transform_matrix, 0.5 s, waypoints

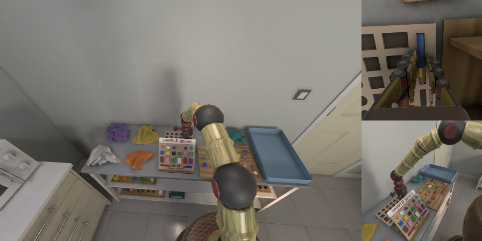R 686 -9 847, -10 2 -100, -95 28 10, 18. Base. Camera 62 173 1742, 70 -16 -69, -22 -98 0
matrix: -0.281 -0.955 -0.096 0.686 -0.960 0.280 0.022 -0.009 0.006 0.099 -0.995 0.847; gripper: 0.018
base: 0.000 0.000 0.000

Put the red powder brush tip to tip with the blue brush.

matrix: -0.270 -0.961 -0.064 0.677 -0.963 0.270 0.013 -0.094 0.004 0.065 -0.998 0.872
